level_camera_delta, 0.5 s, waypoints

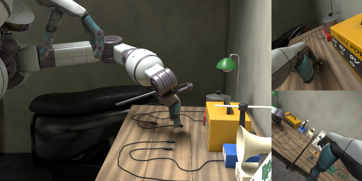R -173 130 1059, 0 100 0, 100 0 1, 119, tips 21 -14 152, 30 130 154, 6 130 155. L 179 522 1616, 18 98 -5, -9 -4 -100, 0, tips 24 -43 133, 27 -69 135, 9 -55 78. Base. Camera 558, 0 22 98, 100 0 0

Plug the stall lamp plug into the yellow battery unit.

R500500499 L499488451493492501501t501495498i501505497m500500500 B500500500
